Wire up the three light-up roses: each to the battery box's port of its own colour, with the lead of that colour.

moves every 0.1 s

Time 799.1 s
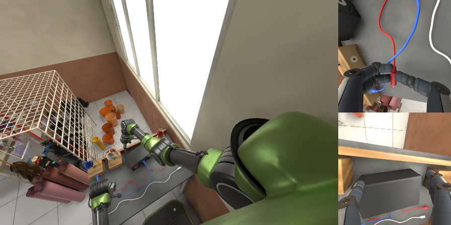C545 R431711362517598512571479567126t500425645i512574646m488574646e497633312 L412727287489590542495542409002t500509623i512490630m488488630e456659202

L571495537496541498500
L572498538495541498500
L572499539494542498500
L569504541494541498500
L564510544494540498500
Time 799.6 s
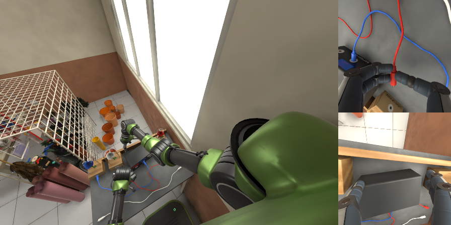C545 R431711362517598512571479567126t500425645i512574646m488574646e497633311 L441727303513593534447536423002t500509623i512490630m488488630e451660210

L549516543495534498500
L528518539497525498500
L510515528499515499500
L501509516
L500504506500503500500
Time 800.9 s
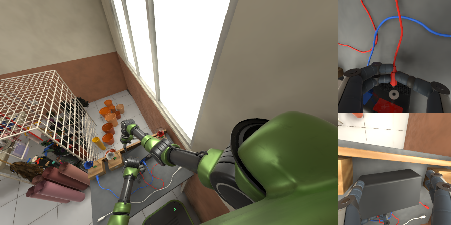C545 R431711362517598512571479567126t500425645i512574646m488574646e497633311 L450733316523594525427534440002t500509623i512490630m488488630e451659227

hold
hold
R502504499500501500500 L496499504499501499500
R503510499499502500500 L492499508497502497500
R503513499 L490499510
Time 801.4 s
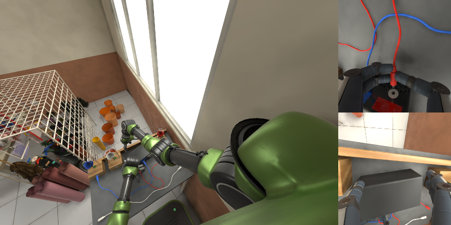C545 R431713362518598511572479566126t500425645i512574646m488574646e497633312 L448733317525594523427534441002t500509623i512490630m488488630e450658229

R503513498 L491499509
R503509497500501500500 L493500506
R504505495 L495499505
R505502494 L495499505
R505501494 L496499505
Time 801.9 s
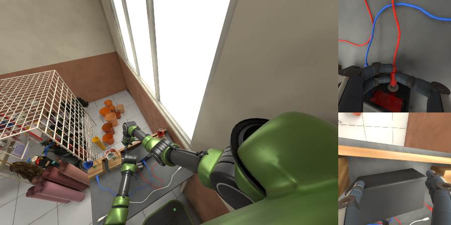C545 R432716361518598511573479565126t500425645i512574646m488574646e497633311 L446733320526594522427534441002t500509623i512490630m488488630e450657233

R505501494 L495499506
R505503494 L494499507
R505503494 L493498508
R506504493 L493498508
R507504492 L493497509
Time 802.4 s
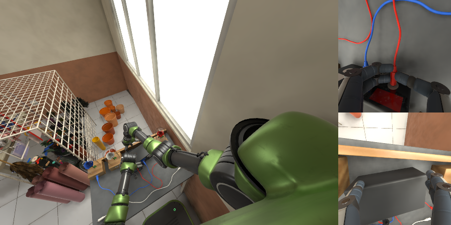C545 R433716361517598512575480564126t500425645i512574646m488574646e499635310 L444733321526594522427534441002t500509623i512490630m488488631e449657235

R508505490 L493497509
hold
R507504491
R505503493 L498498502
R502501496 L500498499
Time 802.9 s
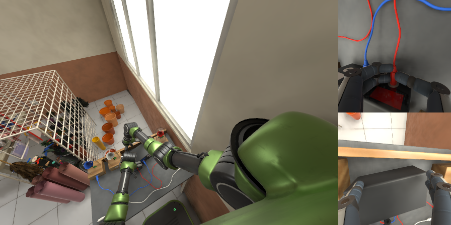C545 R433716360516598511576480562126t500424645i512574646m488574646e500637308 L444733322526594522427534441002t500509623i512490630m488488631e449657236

R500499499t500501501 L502499497
R498498501 L503499495
R498498502t500502501
R499498501 L503499496
hold
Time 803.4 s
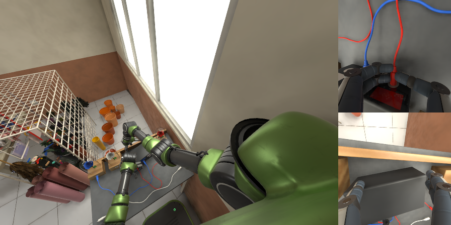C545 R432716361518598511573480565126t500425646i512574646m488574646e498633311 L444733321526594522427534441002t500509623i512490630m488488631e449657234

hold
Rt500499500
hold
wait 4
R500498499t500509500i500491500m500491500 Lt500486492i500516490m500518489
R499497500t500512500i500488500m500488500 Lt500496498i500506495m500508494
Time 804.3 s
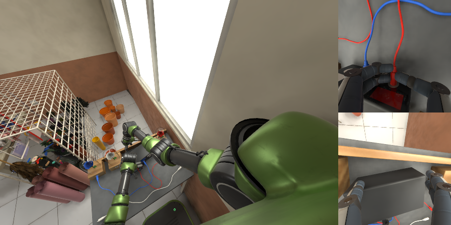C545 R432716361518598511573479565126t500427646i512572647m488572647e497633311 L445733321526594522427534441002t500509623i512490630m488488631e449657234

R499495500i500488500m500488500 Lt500508505i500494500m500496499
R499493501t500509499i500489500m500489500 Lt500512506i500490501m500492500
R500490501t500510499i500489500m500489500 L501496498t500513506i500490501m500492500
R500486500t500511500i500489500m500489500 L502491496m500494500
R504478499501498500500t500511500i500489500m500489500 L503482490500498500500t500503501i500498500m500498500
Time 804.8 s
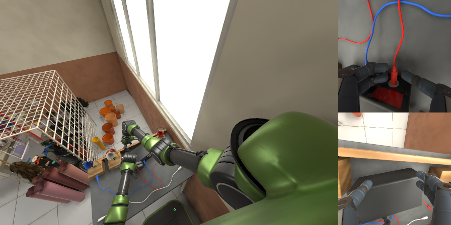C545 R431713362518598511573479565091t500444646i512552647m488552647e497633311 L445732321526594522427534441024t500522630i512480631m488480631e449657234

R509472496502495500500t500512498i500489496m500488496 L502475481500494500500
R524474490504488499500t500511495i500488492m500488492 L494475468501487501500t500499500
R541481482506481499500t500512488i500487485m500487485 L484479456501479501500t500499499
R558492474508475499500t500513485i500488487m500489487 L473486445501471501500
R570501469510471499500t500512489i500490492m500490492 L465492439501465501500
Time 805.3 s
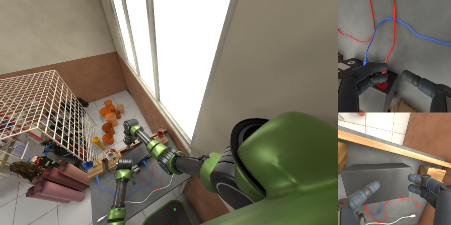C545 R442705358515597520560475576052t500464635i512532633m488532633e508644302 L441724308520594528440534428024t500521629i512480631m488480631e450660219

R577509466510469498500t500511494i500490497m500490497 L460498436500463502500
R579514465510468498500t500510498i500494499m500494499 L458503437500462502500
R579518465510468497500t500506500i500495500m500495500 L458505438500462503500
R579521465510468497500t500505500i500495500m500495500 L458506440499463503500
R579522465509468497500t500503499i500497499m500497499 L459506441499463503500
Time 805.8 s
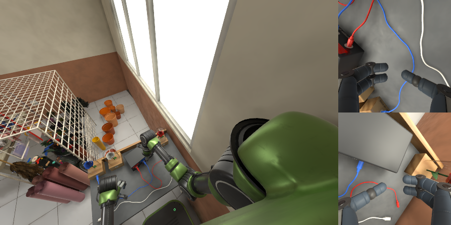C545 R472710346504592538522462590029t500477630i512522631m488522631e534658280 L424724284501594534484534407024t500521629i512480631m488480631e455659200

R579521465507468497500t500510495i500492497m500492497 L460507442498464502500
R579519465505468496500t500503498i500498499m500498499 L461508444498464502500
R578517466503467494500t500507497i500494498m500494498 L462510447496465501500
R578514467500467492500t500496503i500502502m500502502 L464511452493467500500
R575511468497468491500 L468512458490470498500
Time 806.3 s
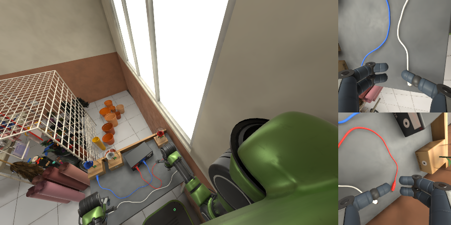C545 R503718334489590542479456587016t500484627i512516629m488516629e554659255 L407728262485595527529530409024t500521629i512480631m488480631e463658196

R565508472495473490500 L476513470490477497500
R551506478495478491500 L485514481491485496500
R532503486496486494500i500501500m500501500 L492511491494492497500
hold
hold
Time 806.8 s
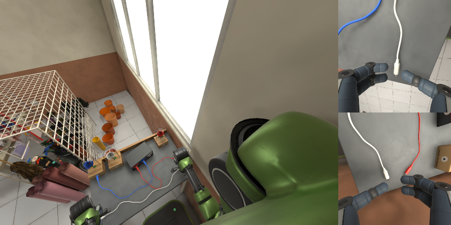C545 R522720325487593534451464580024t500479629i512520631m488520631e558656243 L401733253484598513550519415024t500521629i512480631m488480631e461659202

hold
hold
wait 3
R500500501
hold
hold
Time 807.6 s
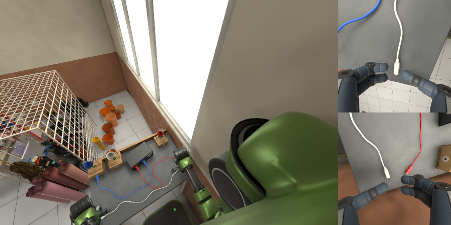C545 R523720326488593533450465580024t500479629i512520631m488520631e557656243 L401733253484598513550519415024t500521629i512480631m488480631e461659202

R500500500
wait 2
L501506500499499498500
L502513500497498497500
L502518500496498496500
L501519500496499496500
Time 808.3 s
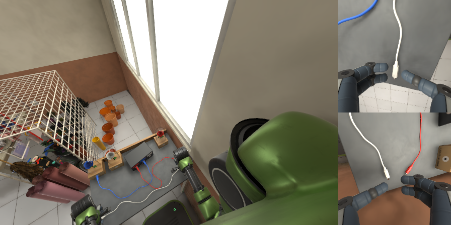C545 R523720326488593533451465580024t500479629i512520631m488520631e557656243 L401736253487599510552516416024t500521629i512480631m488480631e459659204

L500517501
L500514500
L501509500
Lt500501503
Lt500503504
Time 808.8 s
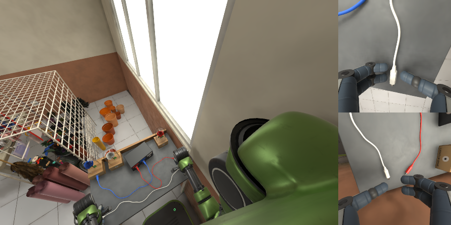C545 R522720326487593534451465580024t500479629i512520631m488520631e557656244 L401740254489599508552512416021t500518626i512480631m488480631e456660206

Lt500504505
Lt500505506
Lt500506506
Lt500500504i500505500m500505500
Lt500499503
Lt500498503i500505500m500505500
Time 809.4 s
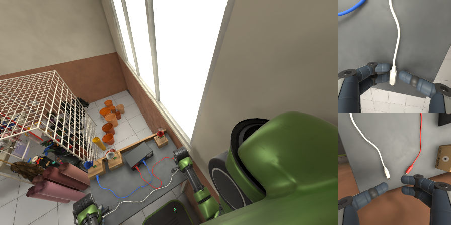C545 R522720326488593533451465580024t500479629i512520631m488520631e557656244 L401740254490599507552512415014t500515626i512484631m488484631e456660206

Lt500499503i500505500m500505500
Lt500499503i500505500m500505500
Lt500499504i500505500m500505500
Lt500504504i500505501m500500499
Lt500504503i500500501m500501499
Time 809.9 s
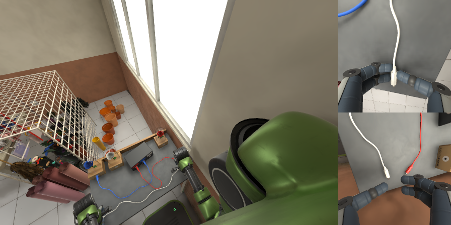C545 R522720326488593533451465580024t500479629i512520631m488520631e557656244 L401740254489599508552512416007t500512627i512489631m488487631e456660206

Lt500495497i500506496m500509495
Lt500486491i500512492m500516491
L500505500500500500500t500480485i500517488m500520487
Lt500482487i500517490m500519488
L500496500503502502500
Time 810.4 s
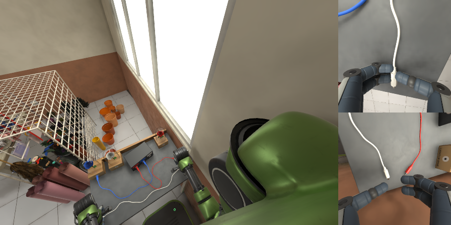C545 R522720326488593533451465580024t500479629i512520631m488520631e557656243 L401741254489599508552512416003t500509623i512490628m488489630e457660206

L501482502508505506500t500484490
L503472509516514509500
L506466520523527512500
L510468535525540509500
R501500499 L512472550521550504500
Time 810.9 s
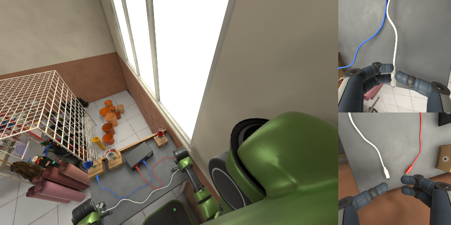C545 R522720326488593533451465580024t500479629i512520631m488520631e557656244 L403730262486592536522538410002t500509624i512490630m488489630e465658197

L512478561516556500500
L511485567512559497500
L511490570509560496500
L510493572507560496500
L510500574507559496500
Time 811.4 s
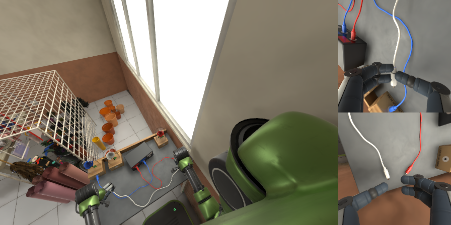C545 R523720326488593533451465580024t500479629i512520631m488520631e557656243 L408725290526585546454552428002t500509624i512490630m488489630e455660206

L508510576507557496500
L503518570506548496500
L497521558505534497500
L495518540503520499500
L496511521502509500500
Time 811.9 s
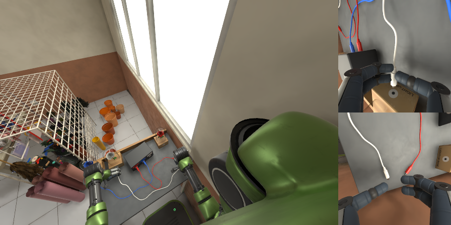C545 R523720325488593533450465580024t500479629i512520631m488520631e558656243 L409732313551581530427559465002t500509624i512490630m488489630e439657230

hold
L500501501
hold
hold
L498501504499501500500
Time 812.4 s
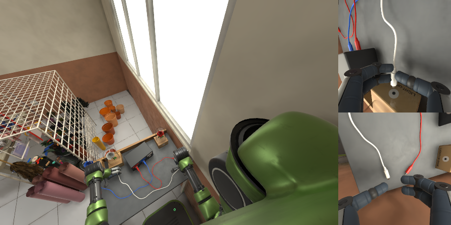C545 R523720325488593533451465580024t500479629i512520631m488520631e557656243 L408733315551581530426559467002t500509624i512490630m488489630e437657233

L496501507498502499500
L494501509
L495500509
L496500508
L497499507
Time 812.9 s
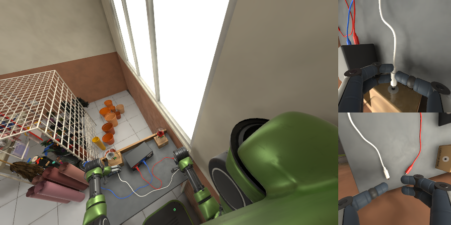C545 R523720325488593533451465580024t500479629i512520631m488520631e558656243 L406733318552581528426559467002t500509624i512490630m488489630e435655238

L497499506
L497499506
L496498507
L496499507t500484488i500518488m500520487
L496499507
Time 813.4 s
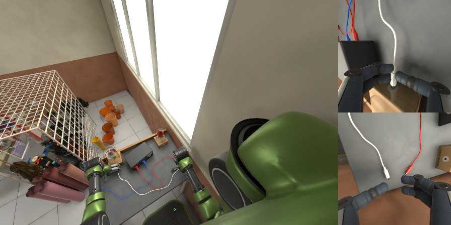C545 R523720326488593533451465580024t500479629i512520631m488520631e557656243 L405733321552581527426559467002t500509623i512491630m488488631e433654241

L496498507
L495498508
L494498510
L494498510
L494498511
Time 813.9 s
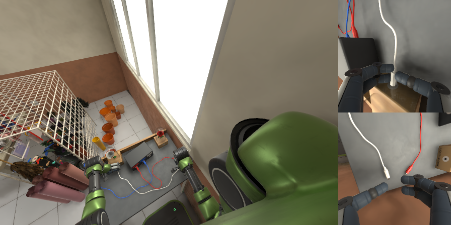C545 R522720326488593533451465580024t500479629i512520631m488520631e557656244 L404733323552581527426559467002t500509623i512491629m488488631e431653243

hold
hold
L496498505
L497498503
L498499500
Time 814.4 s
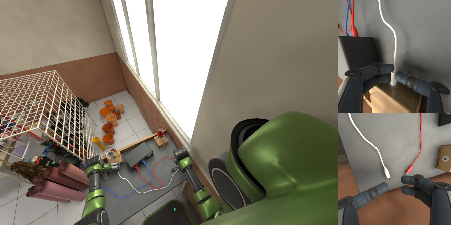C545 R522720326488593533451465580024t500479629i512520631m488520631e557656244 L404733323552581528426559467002t500509623i512491629m488488631e431653244

L499499499
L500499498
hold
hold
hold
Lt500484489i500517489m500520487
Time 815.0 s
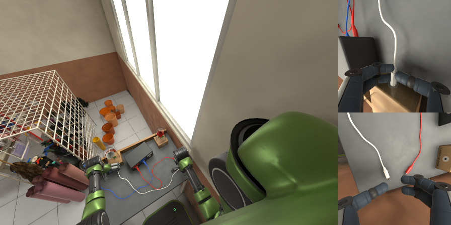C545 R523720325488593533451465580024t500479629i512520631m488520631e557656243 L405733322552581528426559467002t500509624i512491630m488488631e432653242

Lt500490494i500511493m500514491
Lt500502502i500499498m500502497
Lt500511506i500490501m500493500
Lt500513506i500489501m500492499
Lt500513505i500490501m500492499
Lt500505502i500496501m500496500
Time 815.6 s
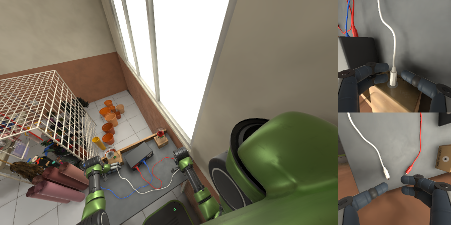C545 R523720325488593533451465580024t500479629i512520631m488520631e558656243 L404733322552581528426559467025t500522630i512480630m488480630e432653242

Lt500501500
Lt500498499
Lm500501500
hold
L501496498
L502490497
R501501499501499500500 L506480494
R501503499501498500500 L512469494501499500500
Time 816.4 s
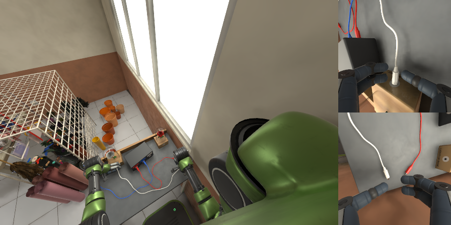C545 R523720325488593534450465579024t500479629i512520631m488520631e558656243 L405731321552581528426559467024t500521629i512480631m488480630e433654240

R502506498502496500500 L524457502502496500500
R502508498502495500500 L537449512503493499500
R503509498502494500500 L547448525504491498500
R503509499501494499500 L552451536504491497500
R502508499500494499500 L552458547503492495500
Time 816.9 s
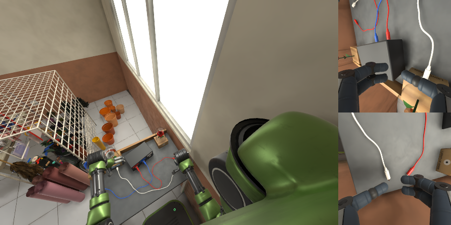C545 R523723325485593535445463575024t500479629i512520631m488520631e558655242 L419712328550579535430561463024t500521629i512480631m488480630e439656236

R501507499499495499500 L549463556503494494500
R501506499498495498500 L544468563502495493500
R501507500498495498500 L541472568502496492500
R500507499497495497500 L538476571502497491500
R500507500496495497500 L537479572502498491500
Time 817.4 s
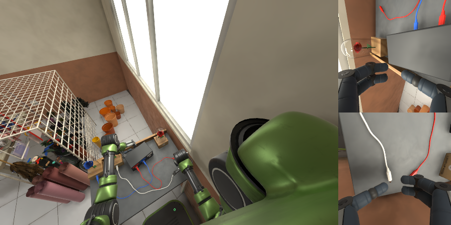C545 R524726325485594531439467572024t500479629i512520631m488520631e557656243 L436699353554573541439568460024t500521629i512480631m488480630e439649254

R499509500494495496500 L535485571502498491500
R499511500492496495500 L532493566502498492500
R498514500491497494500 L525507551501498494500
R498514500491497495500 L516517533
R498511500494498496500 L508517515501499498500
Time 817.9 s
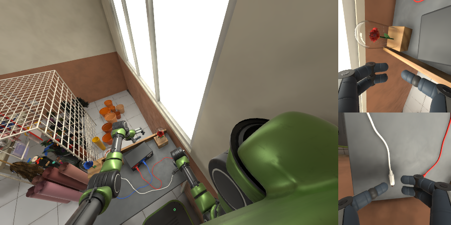C545 R523731325490597521433478571024t500479629i512520631m488520631e555658249 L448698378560567544447574460024t500521629i512480631m488480630e439633276

L503510504
R500501498499500499500 L501504499
R500499498
hold
hold
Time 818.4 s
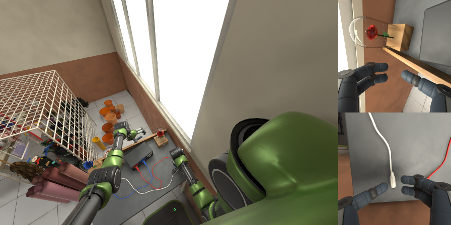C545 R523733325492598518432482571024t500479629i512520631m488520631e554658252 L449701380560566545448575460024t500521629i512480631m488480630e439631279

R500507500498502499500 Lt500509500i500492499m500491500
R500514499496503498500 Lt500517507i500483506m500483507
R500519499495503497500 Lt500520515i500478515m500478515
R500518499496502498500 Lt500522514i500475514m500475514
R500516499497501499500 Lt500525509i500473509m500473509
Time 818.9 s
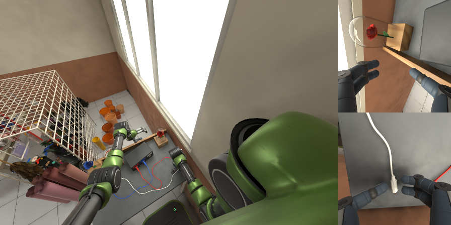C545 R523738325495599514434487574024t500479629i512520631m488520631e552659255 L449701379560566545448575460068t500543642i512457644m488457644e439631278

R500513499 Lt500528503i500477503m500477503
R500509499 Lt500525501i500477501m500478501
Lm500485500
Rt500497503
Rt500496504
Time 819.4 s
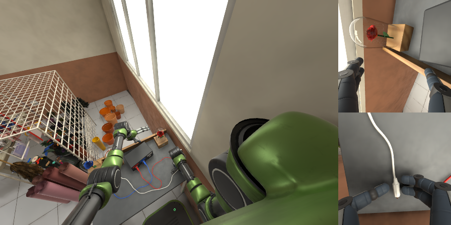C545 R523740325496599512434489574021t500482626i512520631m488520631e551659258 L449701380560566545448575460126t500575646i512426647m488426647e439631279

R498505501501500500500t500495505
Rt500495506
Rt500495506
Rt500495506
Rt500501503i500495500m500495500
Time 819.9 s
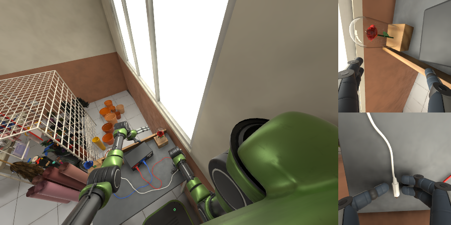C545 R523740325496599511434489574022t500481627i512520631m488520631e551659258 L449701380560566545448575460126t500575646i512426647m488426647e439631280

Rt500502502
Rt500502502i500495500m500495500
Rt500502503i500495500m500495500
Rt500501503i500495500m500495500
Rt500501503i500495500m500495500
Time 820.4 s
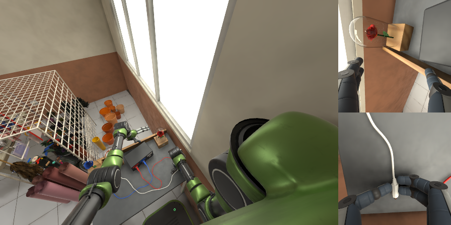C545 R523740325496599512434489574008t500487626i512512630m488513631e551659258 L449701380560566545448575460126t500575646i512426647m488426647e439631279

Rt500496503i500495500m500500499
Rt500497503i500499500m500499499
Rt500506498i500494497m500492496
Rt500515491i500488492m500485491
Rt500520485i500483488m500480487
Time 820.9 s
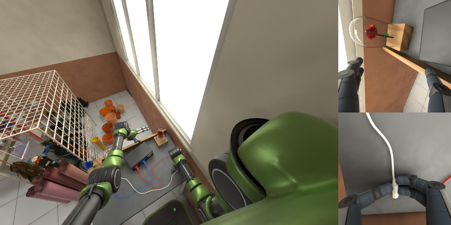C545 R523741325496599512434488574004t500489625i512510629m488511630e551659257 L449701380560566545448575460126t500575646i512426647m488426647e439631279

Ri500482489
R500495498503498502500t500517488
R499483498508495506500i500483490
R494472499514486511500m500481488
R485467500520474517500
